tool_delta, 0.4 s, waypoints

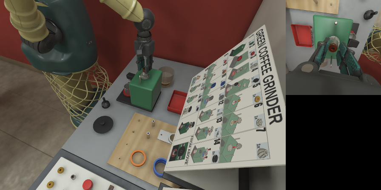R 1 478 617, 1 100 0, -83 1 55, 32. Camera 1491, -1 75 66, 100 2 0

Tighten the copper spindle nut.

R502500500500500406500
